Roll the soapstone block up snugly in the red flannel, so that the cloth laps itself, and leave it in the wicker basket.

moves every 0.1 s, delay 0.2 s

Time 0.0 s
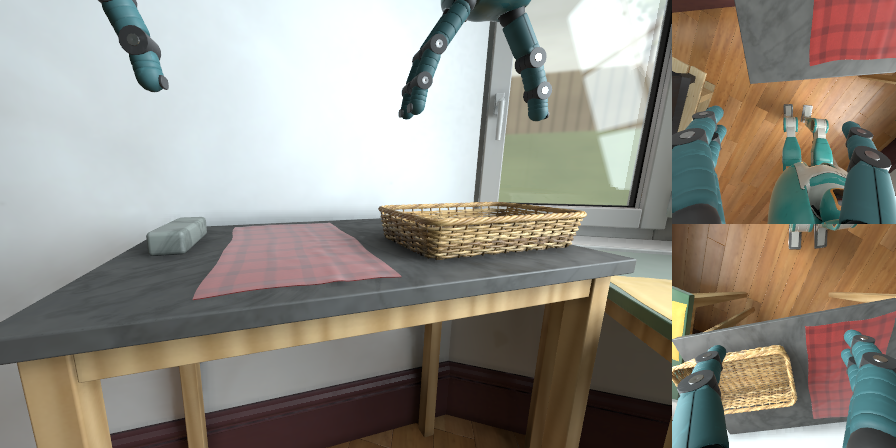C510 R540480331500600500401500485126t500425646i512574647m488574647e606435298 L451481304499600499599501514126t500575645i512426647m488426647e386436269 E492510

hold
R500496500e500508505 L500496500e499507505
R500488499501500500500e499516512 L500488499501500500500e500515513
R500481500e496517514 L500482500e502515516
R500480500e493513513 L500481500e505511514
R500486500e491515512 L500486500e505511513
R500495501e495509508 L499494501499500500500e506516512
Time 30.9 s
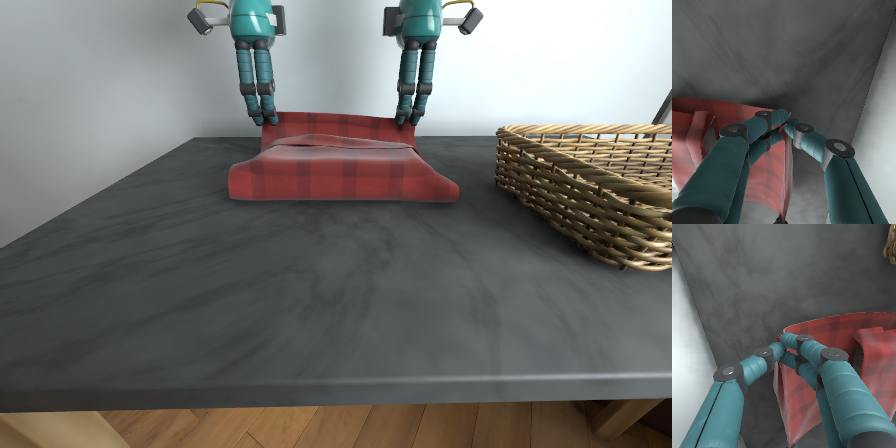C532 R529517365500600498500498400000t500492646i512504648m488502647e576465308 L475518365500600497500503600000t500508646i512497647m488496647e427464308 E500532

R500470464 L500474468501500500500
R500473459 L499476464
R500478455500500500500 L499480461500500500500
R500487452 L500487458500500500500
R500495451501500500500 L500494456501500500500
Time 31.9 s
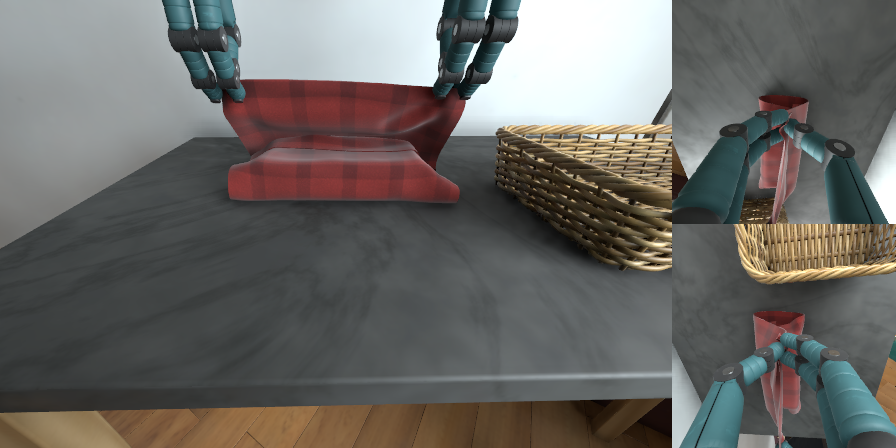C532 R530508322500599513500513401000t500492646i512504647m488502647e602461299 L475510325500599513500487599000t500508646i512497647m488496647e403460299 E500532

R501539486511500500500 L500533486511500500500
R500534497510500500500 L500530496510500500500
R500529504508500500500 L500526502509500500500
R500518505504500500500 L500515503505500500500
hold
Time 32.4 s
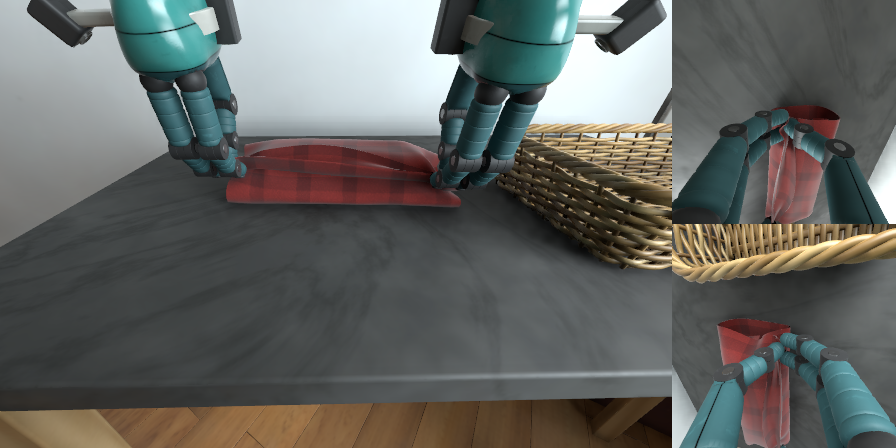C532 R529526316500594533500533406000t500492646i512504647m488502647e605471297 L475526320500594533500467594000t500508646i512497647m488496647e401468298 E500532

R501502500500500500500
hold
hold
L499501501
hold
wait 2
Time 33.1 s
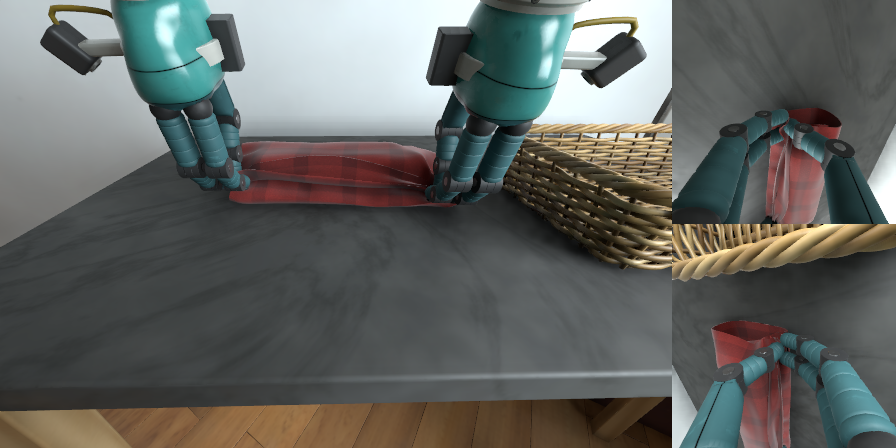C532 R529528317499594534500534406000t500492646i512504647m488502647e605472296 L475527320500594534500466594000t500508646i512497647m488496647e400468298 E500532

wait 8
R501501500 L499501499
R501501499t500507495i500497497m500498498 Lt500494496i500502498m500501498
R501501498t500482500i500521501m500523502 L500501498t500518501i500477502m500480502
R501501498t500465500i500538500m500537501 L500500498t500536500i500462500m500466501
R500501498t500464501m500543500 L500500498t500537501m500460500
R500498498t500473499i500523499m500529498 L500497498t500527499i500477499
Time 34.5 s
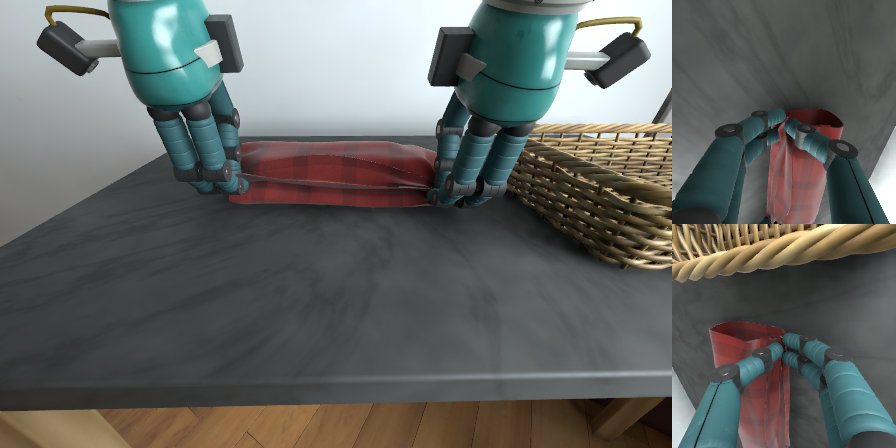C532 R530528316500594534500534406023t500478646i512519648m488517648e605472296 L475527319500594534500466594023t500521647i512480648m488481648e400469297 E500532

R500488496i500521498m500521498 L500486496i500485499
R500477496i500518498m500517498 L501472496m500494499
R498469498i500509499m500507499 L504467499499500500500
R496469501i500501500m500501500 L508470504497500500500e508480505
R493476508495500500500m500498501 L513479511491500500500
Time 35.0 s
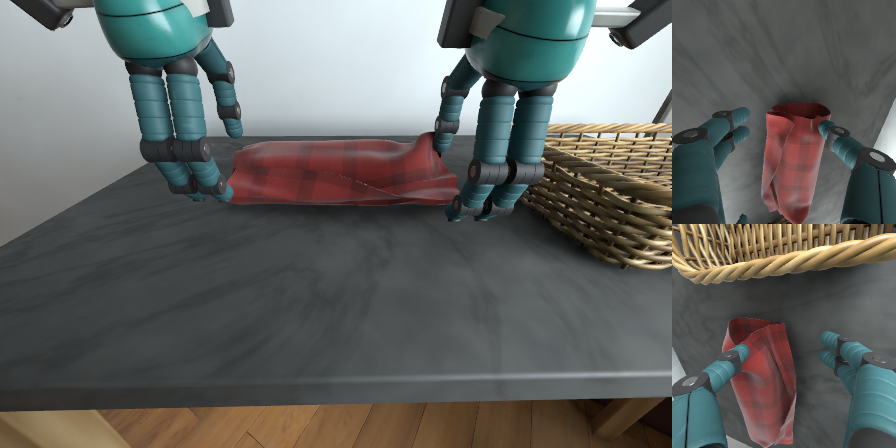C532 R530519314500594534500534406081t500452645i512550646m488550646e605467297 L476517318500594534500466594078t500548646i512453647m488453647e401463298 E500532

R489484514490500500500m500497501 L518489517486500500500
R486492518488500500500 L521497521485500500500
R485496521489500500500m500499500 L521499522486501500500
R485499522489501500500i500499500 L520500520487501500500
R485500521489501500500 L518500518489500499500
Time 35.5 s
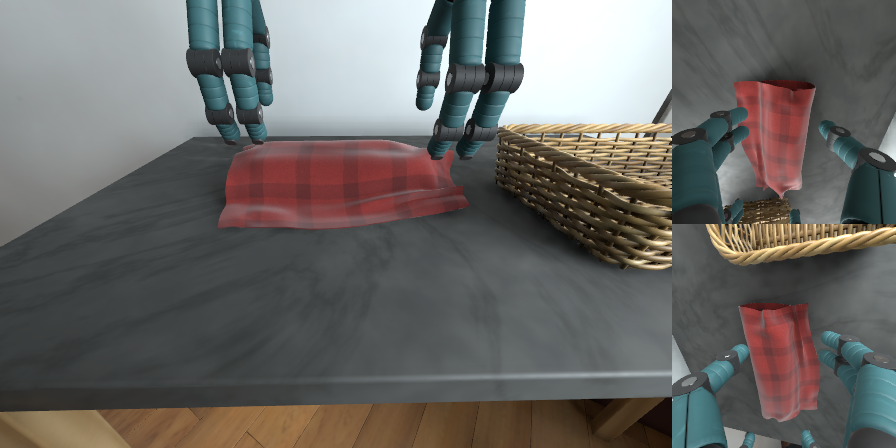C532 R523511321500598518500518402079t500452645i512548646m488547647e598463301 L485511326500599511500489599078t500548646i512453647m488453647e413460304 E500532

R486500519489500500500 L511500511493500499500
R488500517490500500500 L504500504498500500500
R492500511 L500500500
R496500505499500500500
hold
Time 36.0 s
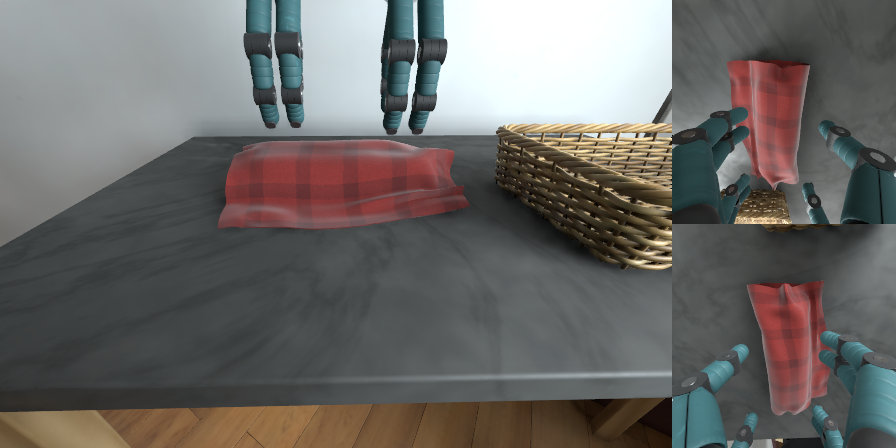C532 R517511330500600500499500400079t500451645i512547646m488547647e587464306 L490511331500600500500500600078t500548646i512453647m488453647e420461307 E500532

hold
R500512498 L500512497
R500523496 L500523495
R500527496e503511498 L500527496
R500525498 L500525499
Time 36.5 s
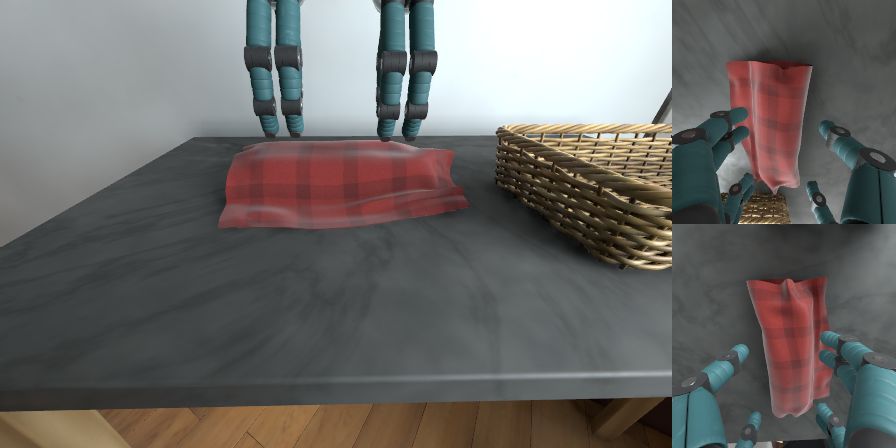C532 R516516330500600500500500400079t500451645i512547646m488547647e587467306 L490516330500600500500500600078t500548646i512453647m488453647e419464307 E500532

R500525499 L500525500
R500524499 L500523500
R500514500 L500514500
hold
hold
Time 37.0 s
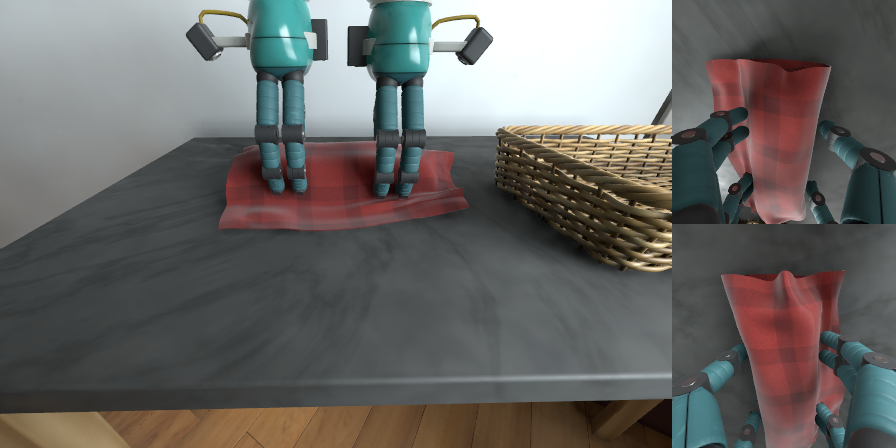C532 R516528329500600500499500400079t500451645i512547646m488547647e587473305 L490529329500600500500500600078t500548646i512453647m488453647e419470306 E500532

Rt500504500i500495500m500496500 Lt500495500i500504500m500504500
Rm500495500 Lt500494500m500505500
Rt500504500i500495500m500495500 Lt500495500i500504500m500505500
Rt500503500i500495500m500495500 Lt500496500i500505500m500505500
Rt500503500i500495500m500495500 Lt500496500i500505500m500505500
Rt500504500i500495500m500495500 Lt500496500i500505500m500505500
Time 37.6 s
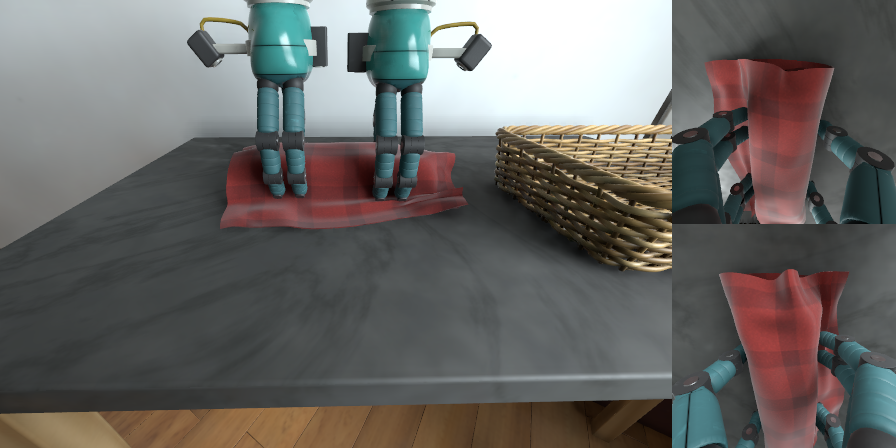C532 R516528329500600500499500400070t500455645i512542646m488542646e587473305 L490529329500600500500500600068t500543646i512457647m488458647e419470306 E500532

Rt500505500i500495500m500495500 Lt500495500i500505500m500505500
Rt500505500i500495500m500495500 Lt500495500i500505500m500505500
Rt500505500i500495500m500495500 Lt500495500i500505500m500505500
Rt500505500i500495500m500495500 Lt500495500i500505500m500505500
R500500500i500495500m500495500 Lt500499500
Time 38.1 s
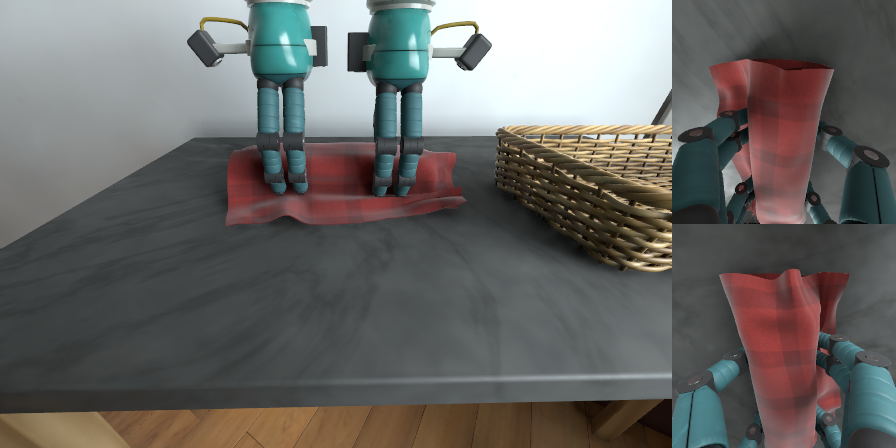C532 R516528329500600500499500400060t500459646i512537646m488536647e587473305 L490529329500600500500500600059t500539646i512462647m488462647e419470306 E500532

Rt500501500i500495500m500495500 Li500505500m500505500
Rm500495500 Lm500505500
Rt500501500i500495500m500495500 Lt500500499i500505500m500505500
Rt500500499i500495500m500494500 Li500506499
Ri500495500 Lm500506499
Ri500494500 Lt500499500i500506499
Rt500501500m500494499 Lt500499500
Rt500501500i500494499m500494499 Lt500499500m500505500
Rm500494499 Li500505500m500505500
Rt500501500i500494499 Lt500499500m500501500
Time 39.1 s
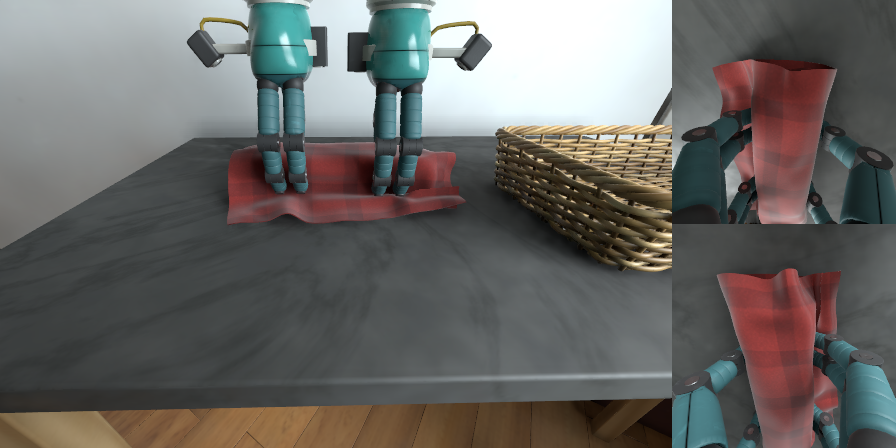C532 R516528329500600500499500400059t500456645i512532647m488532647e587473305 L490529329500600500500500600059t500542645i512466647m488466647e419470306 E500532

Rt500501500m500494499 Lt500499500i500506500
hold
Rt500501500m500499499 Lt500499500i500501499
Rt500506500i500496499m500496499 Lt500490499i500508498m500507498
Rt500516499i500489498m500489498 Lt500481497i500515496m500514497
Rt500524496i500483495m500482495 Lt500474495i500520495m500519495
Rt500526495i500481495m500481495
Rm500480495 Lm500519496
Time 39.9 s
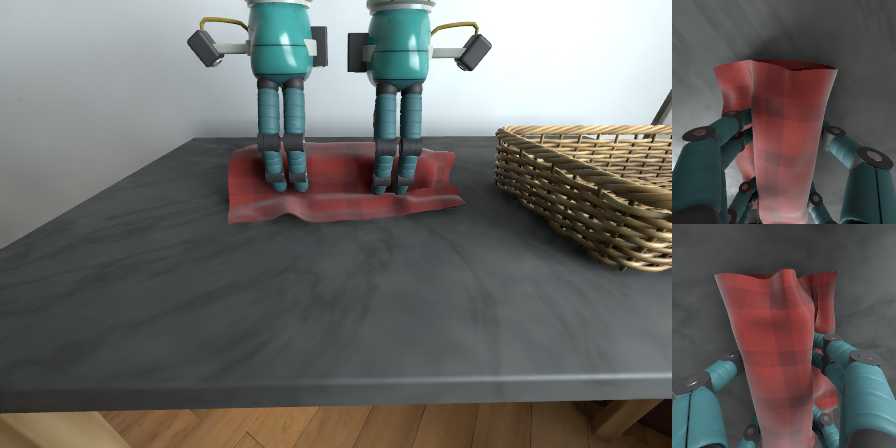C532 R516528329500600500499500400058t500456645i512531647m488531647e587473305 L490528329500600500500500600058t500542645i512467647m488467647e419470306 E500532

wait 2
R500493500 L500494500
R500485500 L500486500
R500475501 L500475500
R500465500 L500465499i500520495
R501455499 L501456499
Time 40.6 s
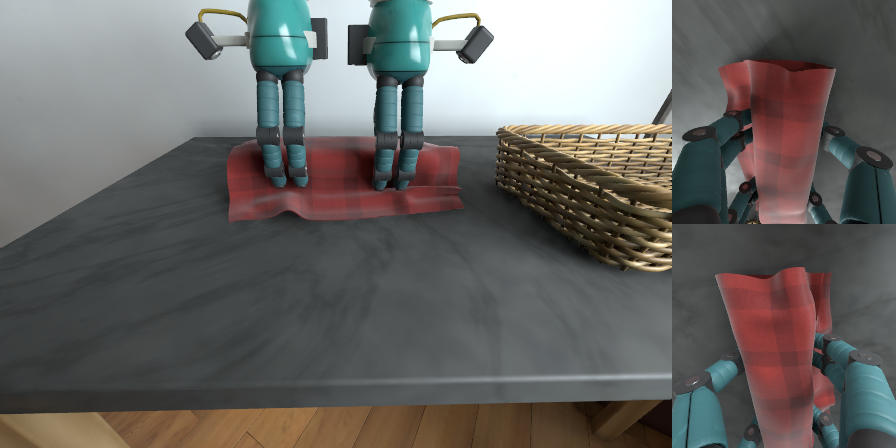C532 R516525329500600500499500400057t500457645i512531647m488531647e587470305 L490525329500600500500500600057t500541645i512467647m488467647e419467306 E500532

R504450499i500480495 L505451499
R516454498 L517454497
R530462496e526472489 L530462496
R542473495e537472482 L542473495
R547483494e540483478 L548484494
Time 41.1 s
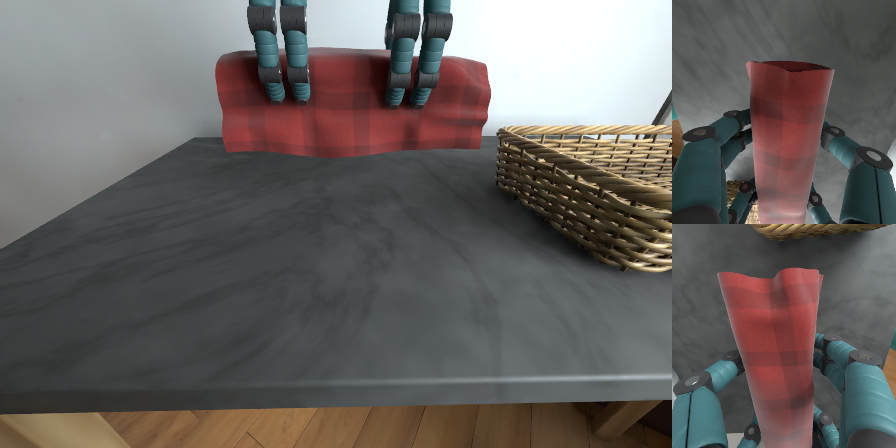C532 R520504329500600500500500400057t500457645i512531647m488531647e589461305 L493504329500600500500500600057t500541645i512467647m488467647e423458307 E500532

R549490494e541492475 L550491493
R550493494e539495473 L551493494
R551495494500499500500e539496469 L551495494
R551496495e535497468 L551496493500499499500
R550497494e531495467 L551499493m500519495
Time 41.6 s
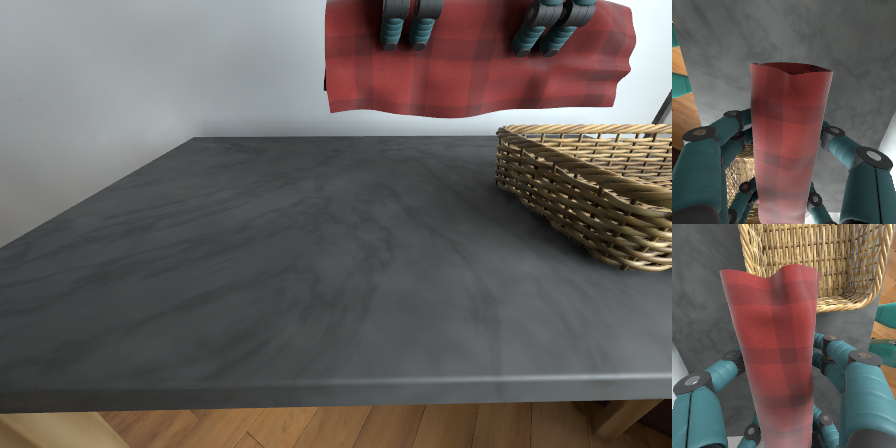C532 R548495326500600500500500400057t500457645i512531647m488531647e615452288 L522495326499600500500500600057t500541645i512467647m488467647e453451309 E500532

R549497494500499500500e529493465 L550498494
R545498495e523493468 L546499494501499500500
R538498496500499500500 L539499495
R521498497 L522498497
R506498499t500526495 L506498499
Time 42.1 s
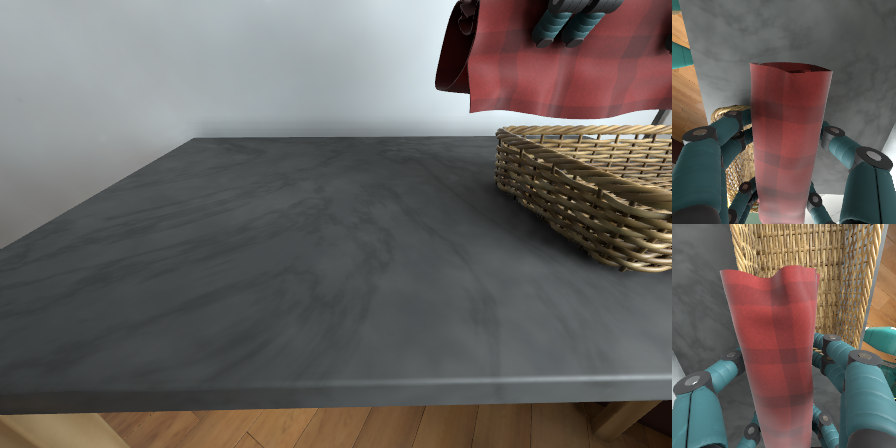C532 R574495323500600500501500400057t500457645i512531647m488531647e629449271 L548496323499600500498500600057t500541645i512467647m488467647e480449301 E500532

R498498500
hold
hold
hold
hold
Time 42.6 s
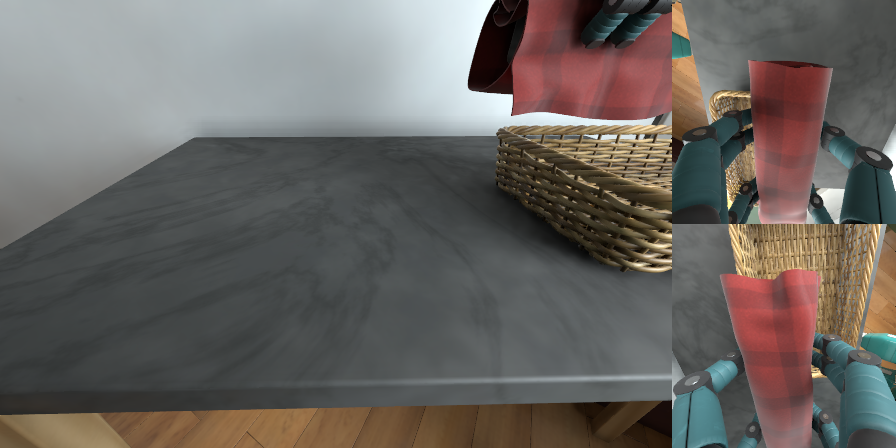C532 R578495323500600500502500400057t500457645i512530647m488531647e630449269 L552496322500600500498500600057t500541645i512466647m488467647e482449300 E500532

hold
hold
B500495500
B500488500
B500481500
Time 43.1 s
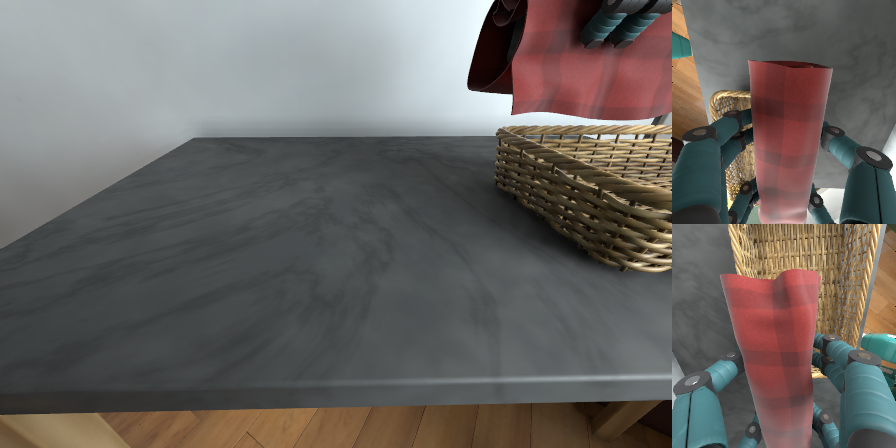C532 R578495323500600500501500400057t500457645i512530647m488531647e630449269 L552496322500600500498500600057t500541645i512466647m488467647e482449300 E500532

B500475500
L501498500 B500470500
B500468501
B500469501
B500472500
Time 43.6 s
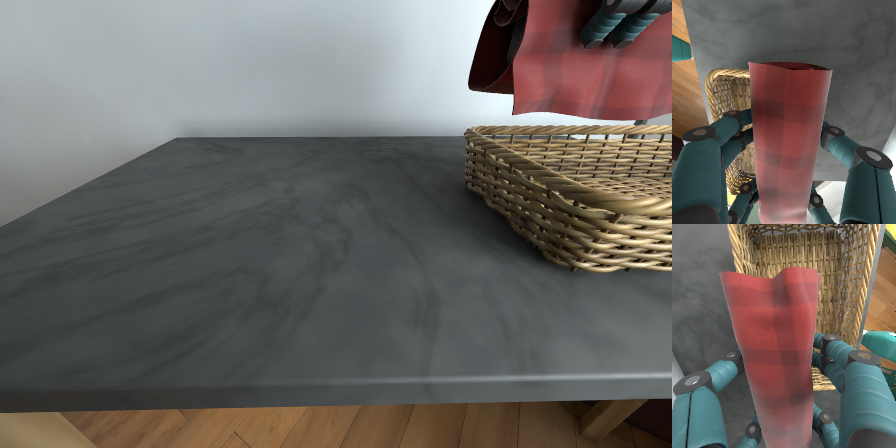C532 R578495323500600500501500400057t500457645i512530647m488531647e630449269 L552496322500600500498500600057t500541645i512466647m488467647e482449300 E500532

B500477500
B500483500
B500491500
hold
hold
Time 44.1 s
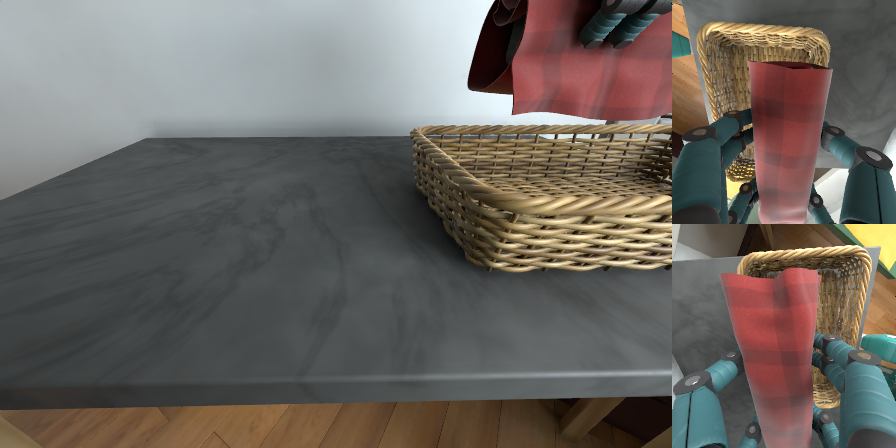C532 R578496323500600500501500400057t500457645i512530647m488531647e630449269 L552496322499600500498500600057t500541645i512466647m488467647e481449300 E500532

hold
hold
hold
R500498499500500500500
hold
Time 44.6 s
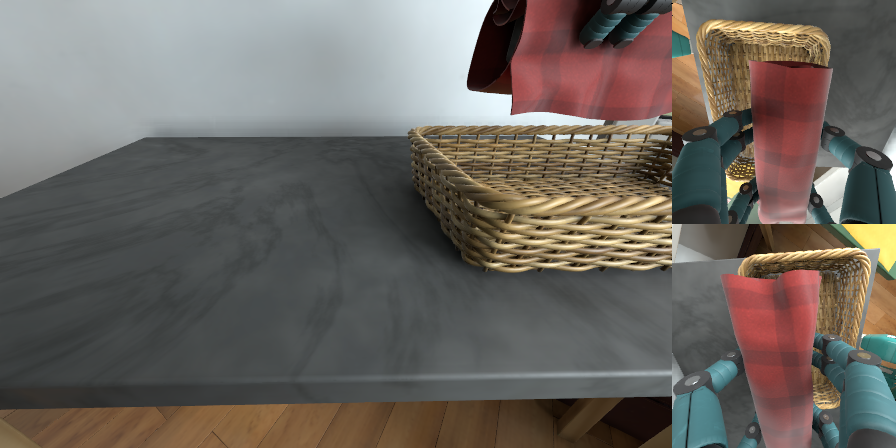C532 R578495323500600500501500400057t500457645i512530647m488531647e630449269 L552496322500600500498500600057t500541645i512467647m488467647e481449300 E500532

hold
hold
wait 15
R500514499500499500500 L500514498
R500531498 L500531497500499500500
R500540496500499500500 L500540496
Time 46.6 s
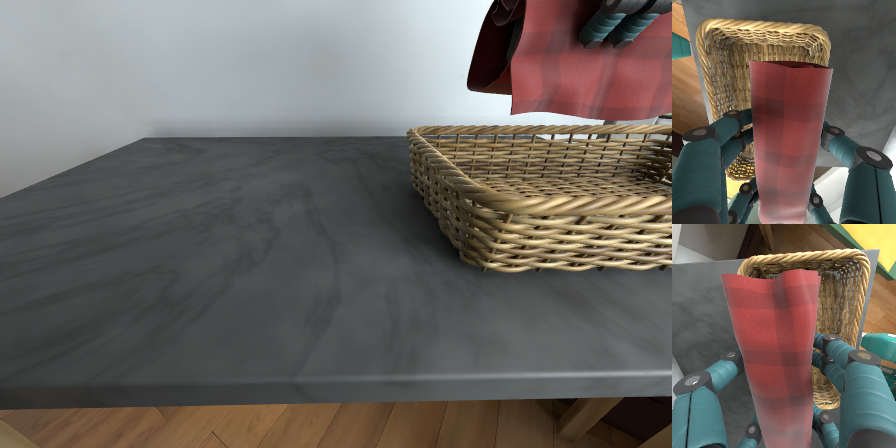C532 R578498323500600500502500400057t500457645i512530647m488531647e630450269 L552498322500600501498499600057t500541645i512467647m488467647e481450300 E500532

R500539494 L500539494
R500532485 L501532485
R500523477 L501522478
R500516478 L501516479
R500514484 L500514485
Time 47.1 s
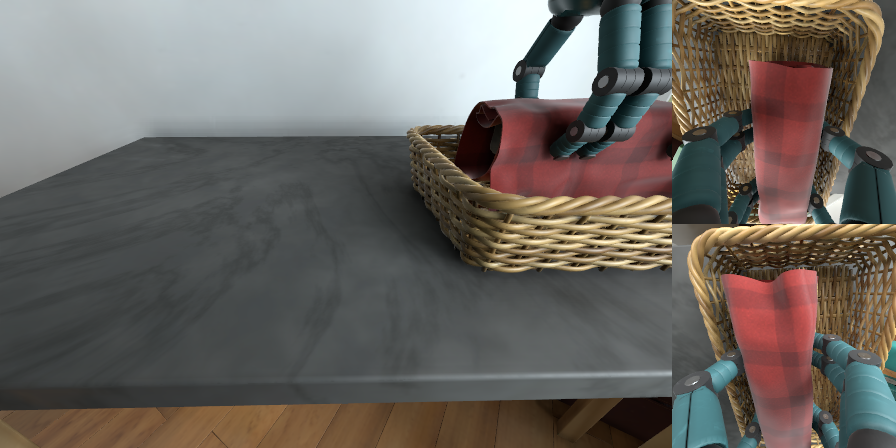C532 R578518317500600500502500400057t500457645i512530647m488531647e633455265 L552518316500600500498500600057t500541645i512467647m488467647e479461302 E500532

R500512492 L500512492
R500509497 L500509497
R500504498 L500504499
hold
hold
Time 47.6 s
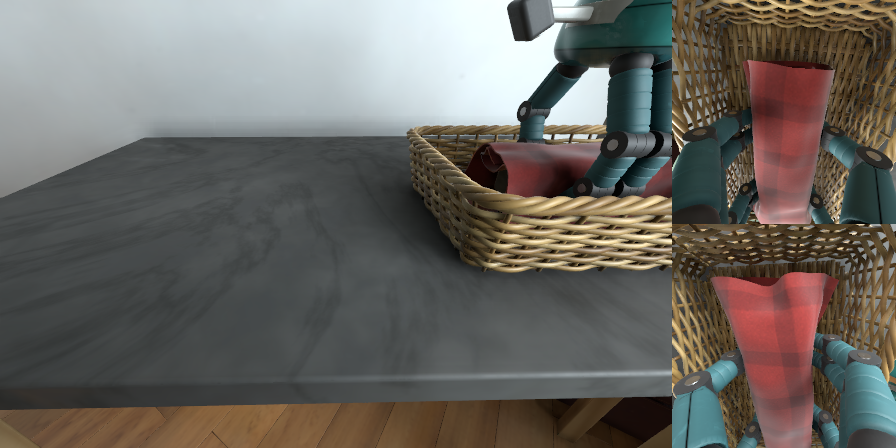C532 R579524312500600500502500400057t500457645i512530647m488531647e634456263 L552525311500600500498500600057t500541645i512467647m488467646e478465302 E500532

R499498500
hold
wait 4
R500500499 L500499500
R500501499 L500501500
R500501499
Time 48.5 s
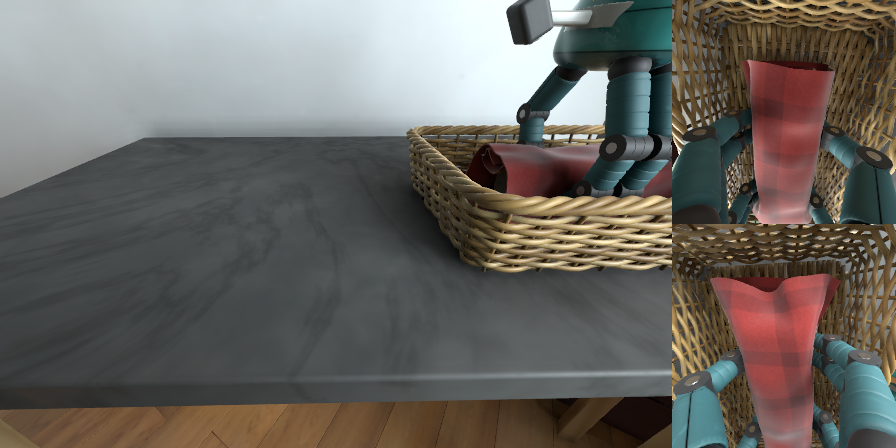C532 R579524313500600500502500400057t500457645i512530647m488531647e634456263 L552525312500600500498500600057t500541645i512467647m488467646e478465302 E500532

hold
hold
hold
hold
hold
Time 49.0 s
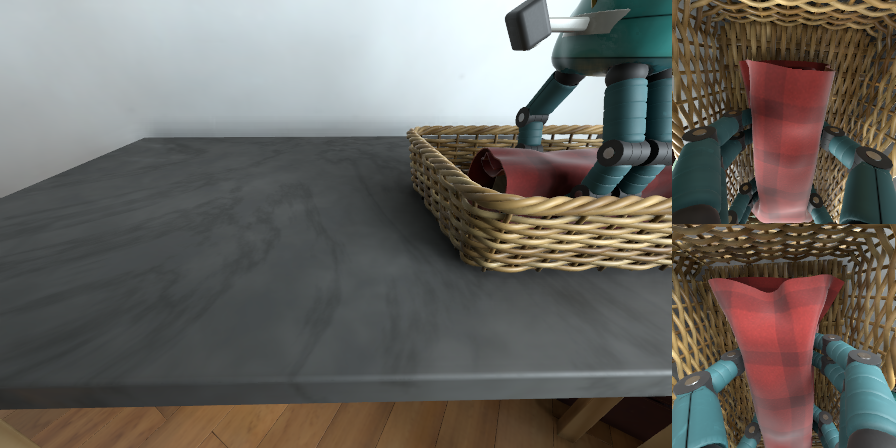C532 R579525312500600500502500400057t500457645i512530647m488531647e634456263 L552526312500600500498500600057t500541645i512466647m488467647e478466302 E500532

hold
hold
hold
R499500500 L499500500
R499501500 L500502500
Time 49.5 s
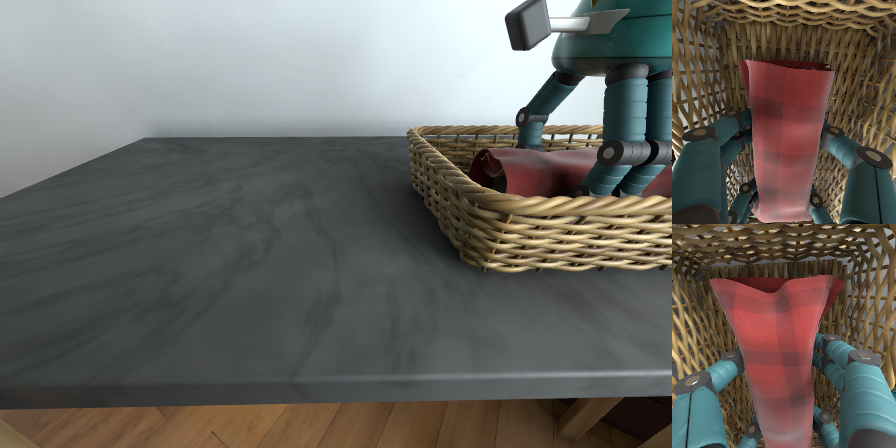C532 R579525312500600500502500400057t500457645i512530647m488531647e634456263 L552526312500600500498500600057t500541645i512466647m488467646e478466302 E500532

R500501499
R500499499
hold
hold
hold
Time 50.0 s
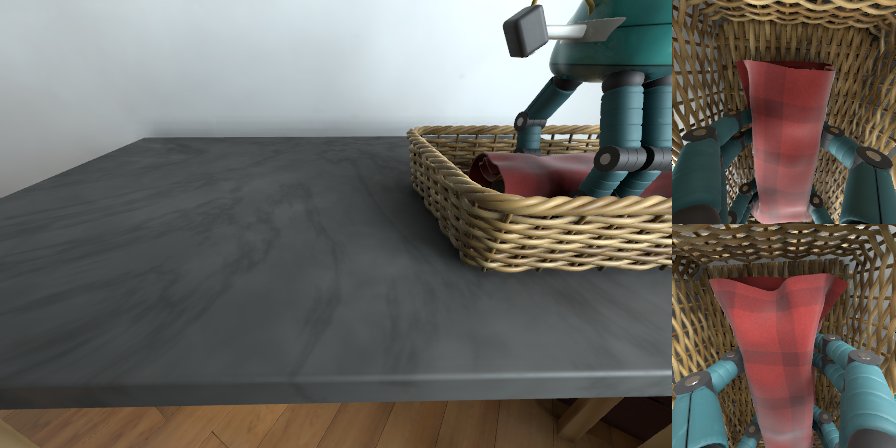C532 R579526313500600500502500400057t500457645i512530647m488531647e634456263 L552527312500600500498500600057t500541645i512466647m488467646e478466302 E500532

hold
hold
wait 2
R499500499 L500500500
R499502499 L500501500
L500501500
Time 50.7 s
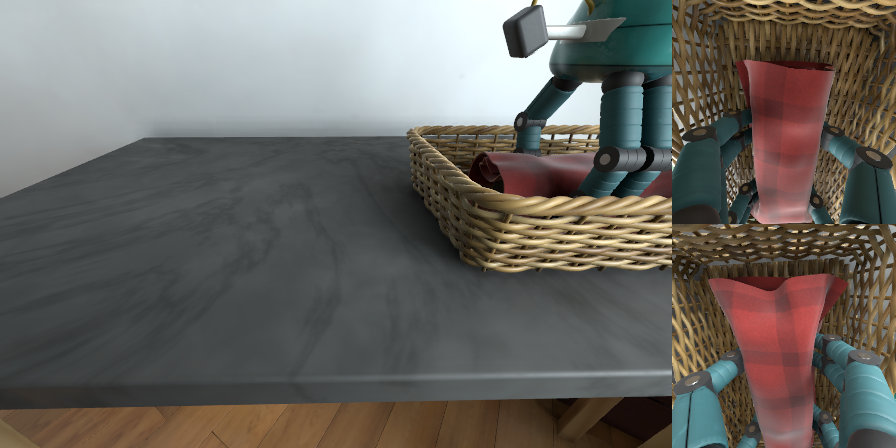C532 R579527313500600500502500400057t500457645i512530647m488531647e634457263 L552527312500600500498500600057t500541645i512466647m488467646e478466302 E500532

hold
hold
hold
hold
L500501500
hold
L500501500500499500500
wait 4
R500500500 L500500500
R500501500t500522497i500485496m500485496 L500501500t500479496i500516497m500515497
Rt500511499i500499499m500498499 Lt500491499i500503499m500502499
Rt500499500i500511500m500511500 Lt500502500i500491500m500491500
R500501501t500497500i500514499m500514499 Lt500505500i500489500m500488500
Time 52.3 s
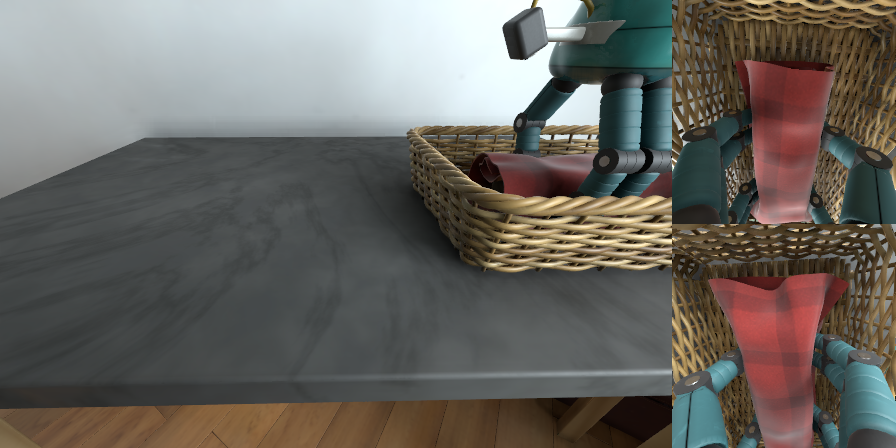C532 R579527313500600500502500400057t500457645i512531647m488531647e634457263 L552527312500600501498499600057t500541645i512466647m488467646e478466302 E500532

R500501502t500496500i500515499m500514499 L500500501t500507500i500488500m500488500
R500500502t500496500i500509499m500508499 Lt500505500i500493500m500493500
R500500503t500499500i500505500m500503500 L500500502t500502500i500498500m500498500
Ri500501500
R500497502i500499500 L500497501
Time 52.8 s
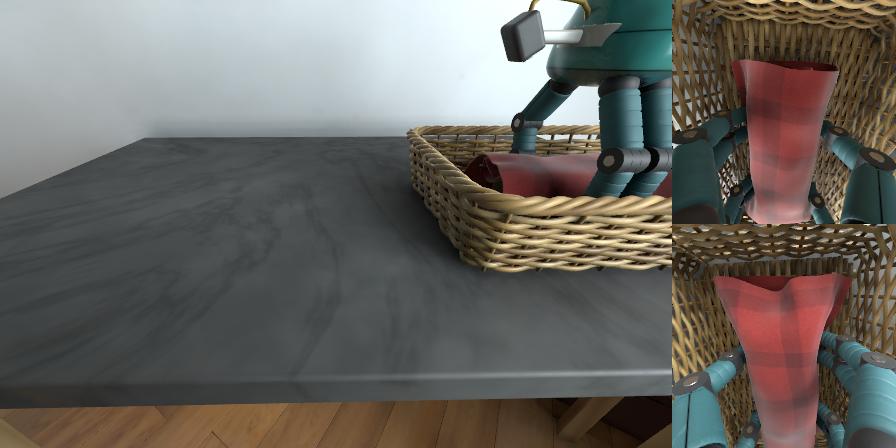C532 R578527313500600500502500400076t500453645i512546646m488546646e634457264 L552527312500600500497500600075t500547645i512454647m488454647e478467302 E500532

R500485501m500499500 L500485500
R500472500 L500471500
R500464500e500484496 L499464500e500490500
R501462500e500483497 L499462500e500480500
R505461500 L495462500
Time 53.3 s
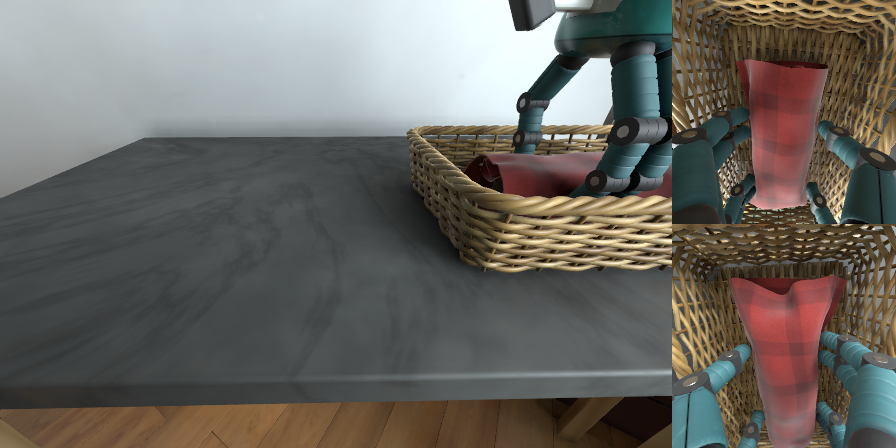C532 R578521314500600500502500400075t500454645i512546646m488546646e634455264 L552521312500600501497499600075t500547645i512454647m488455647e478463303 E500532

R510460500 L490459500
R513462500 L486462499
R514468500 L486468500
R509482500 L491482500
L497494500
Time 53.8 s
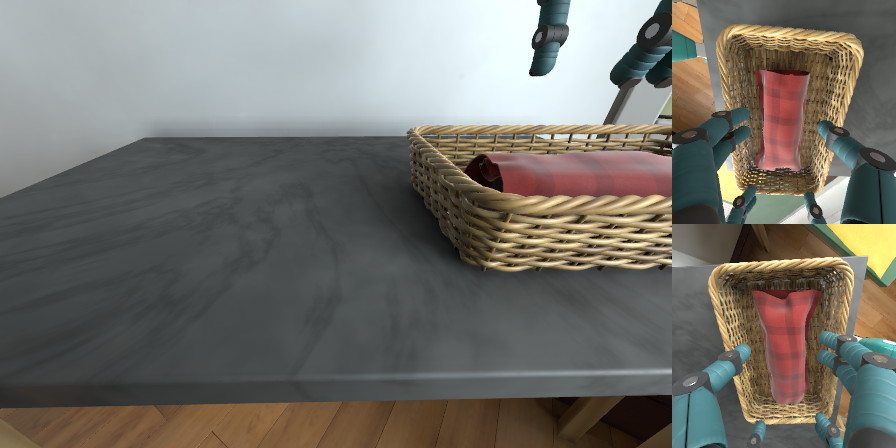C532 R583497314500600500503500400075t500454645i512546646m488545646e635446259 L548498312500600501497499600075t500547645i512454647m488455647e473450304 E500532

R501500501
R500500501
hold
hold
hold
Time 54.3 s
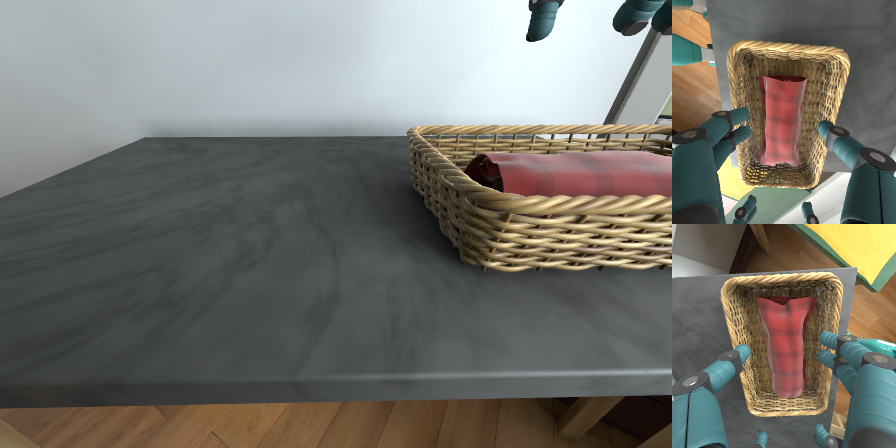C532 R585494314500600500502500400075t500454645i512546646m488545646e635446259 L546495312500600500497500600075t500547645i512454647m488455647e473449304 E500532

hold
hold
hold
hold
hold
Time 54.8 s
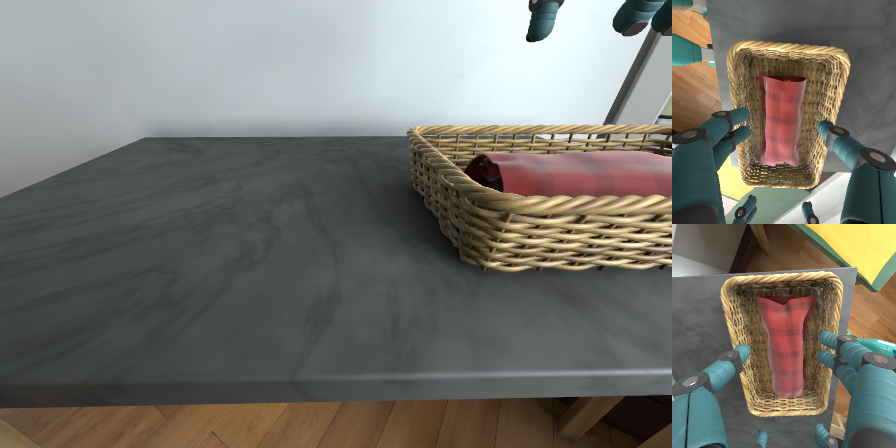C532 R585494314500600500503500400075t500454645i512546646m488545646e635446259 L546495312500600500497500600075t500547645i512454647m488455647e473449304 E500532

hold
hold
hold
hold
hold
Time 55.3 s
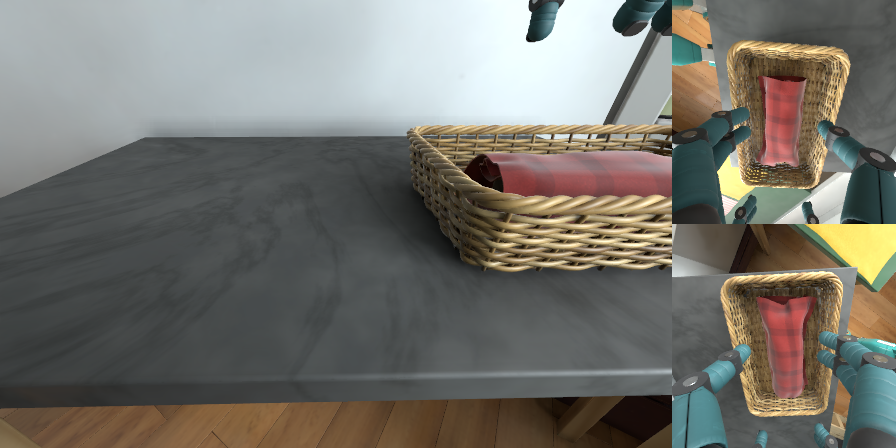C532 R585494314500600500503500400075t500454645i512546646m488545646e635446259 L546495312500600500497500600075t500547645i512454647m488455647e473449304 E500532

done
